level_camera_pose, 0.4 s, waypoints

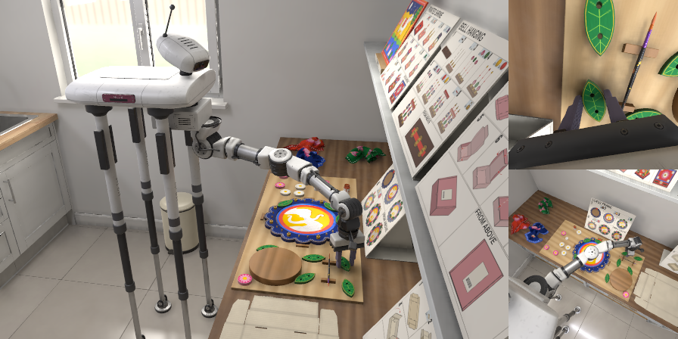R 307 971 1255, 0 100 1, -98 0 -22, 39. Base. Camera 1005, -1 43 90, 100 2 0
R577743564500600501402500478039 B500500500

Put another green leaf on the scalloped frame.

R566733574500600500404500471033
